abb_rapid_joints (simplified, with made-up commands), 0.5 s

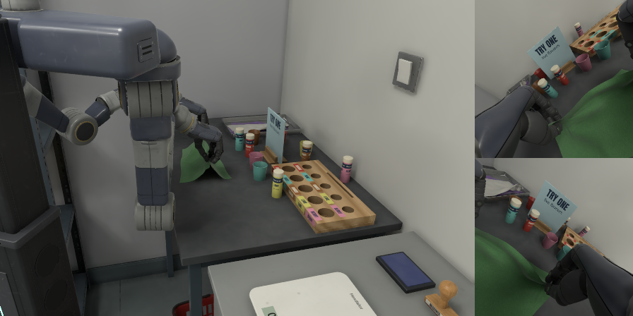R joints -31 10 11 114 -45 -101 57, 437 -218 940, 13 -9 -99, 56 -81 15, 0, tips 15 33 124, 21 45 124, 4 45 124, -12 47 122, -28 49 109. L joints -17 53 -8 49 39 -68 -43, 604 -116 939, 2 -17 -99, -43 89 -16, 0, tips 15 -38 124, 20 -52 125, 4 -52 125, -13 -47 121, -28 -49 109. Torso joints 623. Base. Camera -564 -559 1451, 87 22 -44, 26 -96 3
T_ROB_R: MoveAbsJ [-31.1,9.7,11.5,114.2,-45.5,-100.6,57.4], v10, fine, tool0;
T_ROB_R: g_MoveTo 0.0;
T_ROB_R: Set_thumb [15.2,33.3,124.3];
T_ROB_R: Set_index [20.6,45.5,123.9];
T_ROB_R: Set_middle [4.1,44.8,124.0];
T_ROB_R: Set_ring [-12.4,46.9,121.6];
T_ROB_R: Set_little [-28.1,49.3,109.4];
T_ROB_L: MoveAbsJ [-17.3,52.7,-8.3,49.4,39.4,-68.1,-42.5], v10, fine, tool0;
T_ROB_L: g_MoveTo 0.0;
T_ROB_L: Set_thumb [15.5,-37.5,123.7];
T_ROB_L: Set_index [20.5,-52.3,125.4];
T_ROB_L: Set_middle [4.3,-51.7,125.1];
T_ROB_L: Set_ring [-12.6,-47.1,121.5];
T_ROB_L: Set_little [-27.6,-48.8,109.2];
Set_torso [622.9];
Set_base [0.0,0.0,0.0];

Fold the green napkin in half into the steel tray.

T_ROB_R: MoveAbsJ [-31.6,13.6,9.3,117.6,-51.6,-103.5,52.4], v100, fine, tool0;
T_ROB_R: Set_thumb [16.1,44.6,121.1];
T_ROB_R: Set_index [20.0,40.8,122.4];
T_ROB_R: Set_middle [4.2,43.7,123.4];
T_ROB_R: Set_ring [-12.4,47.4,121.5];
T_ROB_R: Set_little [-27.9,50.0,109.4];
T_ROB_L: MoveAbsJ [-16.6,53.3,-7.1,55.0,40.4,-71.3,-39.7], v100, fine, tool0;
T_ROB_L: Set_thumb [15.8,-47.3,120.6];
T_ROB_L: Set_index [20.4,-45.5,123.1];
T_ROB_L: Set_middle [3.8,-49.3,124.1];
T_ROB_L: Set_ring [-12.6,-47.0,121.5];
